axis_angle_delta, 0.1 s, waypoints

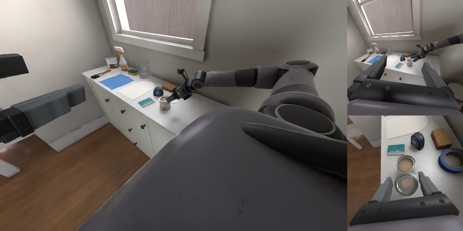R 469 -493 917, 71 0 -71, 0 -100 0, 69. L 365 -67 1211, 40 -90 -16, -88 -34 -32, 94. Camera 111 -64 1290, 47 -57 -68, -77 -64 0

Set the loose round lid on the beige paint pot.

right position: 4.2 -0.4 -1.0; rotation: 0.37 -0.60 -0.71 0.8; gripper: 5.7
left position: 0.0 0.0 0.0
